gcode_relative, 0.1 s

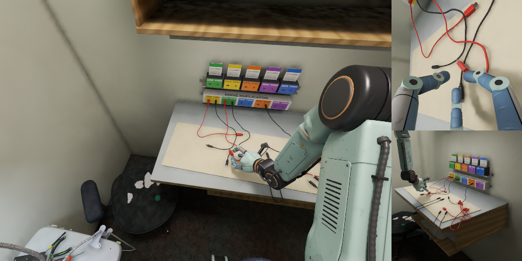R 477 85 886, 64 44 -63, -50 -39 -78, 26, tips 0 -21 146, 18 11 146, -19 10 146. Base. Head 8 50. Camera 46 221 1555, 64 9 -77, 14 -99 0

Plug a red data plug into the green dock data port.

G91 G1 X-1.5 Y-3.4 Z-4.0 A0.4 B0.6 C-2.0 S27.1
